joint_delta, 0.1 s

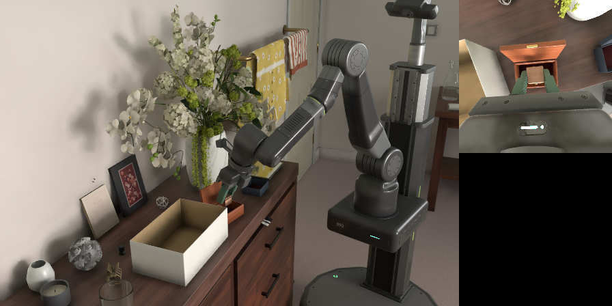R joints 13 36 84 -29 56 90, 555 -266 74, 2 -42 -91, -100 -5 0, 33. Torso joints 317. Camera 1530 596 731, -70 -61 -37, -65 76 -2

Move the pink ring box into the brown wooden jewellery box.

R500503503498495503496
